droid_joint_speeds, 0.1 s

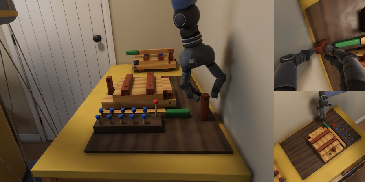R joints 87 43 -120 78 -48 -8 -18, 916 -446 114, 27 -7 -96, -77 58 -25, 34, tips 0 -29 177, 15 28 179, -15 27 178. Torso joints 923. Base. Camera 605 -980 394, 12 91 -40, 98 -17 -8

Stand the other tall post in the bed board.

[-0.01, 0.00, 0.00, -0.02, 0.01, 0.01, -0.01, 0.86, 0.000, 0.096, -0.001, 0.000, -0.101, 0.000, 0.000, -0.078, 0.011, 0.000, 0.000, 0.000, 0.00]
